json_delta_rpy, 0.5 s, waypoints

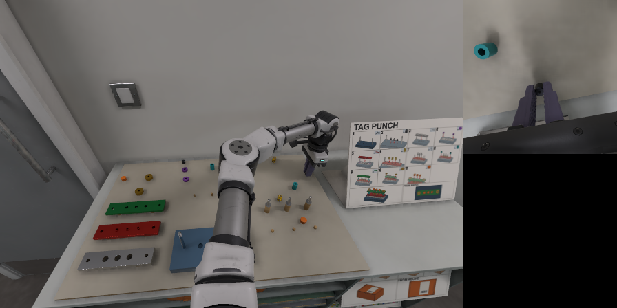R 783 -361 922, 0 1 -100, 100 -1 0, 12. Base. Head -5 39. Camera 256 -8 1462, 78 -7 -63, -8 -100 0

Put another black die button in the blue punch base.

{"arm": {"position": {"x": -106.2, "y": 158.2, "z": 51.2}, "rotation": {"roll": 0.0, "pitch": 0.1, "yaw": 0.0}, "grip": 0.00}}
